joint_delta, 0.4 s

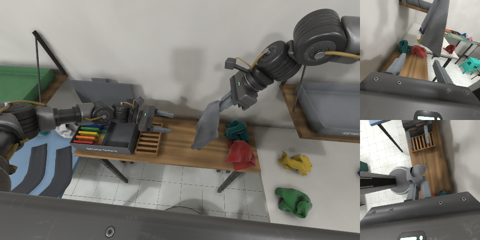R joints 101 36 -99 115 -54 11 85, 482 -95 370, 0 50 -87, 100 0 0, 8. L joints 59 43 -96 90 -6 36 51, 499 91 220, 0 -98 -21, -100 -1 1, 71. Torso joints 893. Base. Head 6 54. Camera 123 7 779, 58 6 -81, 10 -99 0

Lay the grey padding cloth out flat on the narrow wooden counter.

R500500500500500500500496 L491495507487511519497500 B500500500
